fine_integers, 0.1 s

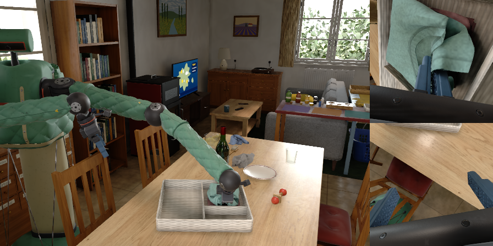R 580 544 344, -10 36 -93, 96 27 0, 108. L 505 1060 63, -66 5 -75, 75 -7 -66, 4. Base. Camera 1749 800 811, -95 6 -30, 6 100 0
57993,54373,34420,-16974,-22448,-3315,10787,50500,106005,6272,-18681,-17120,6512,430,0,0,0

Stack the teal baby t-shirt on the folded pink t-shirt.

57997,54369,34419,-16973,-22446,-3312,10787,50693,105959,5653,-18621,-17057,6586,190,2,-2,-2
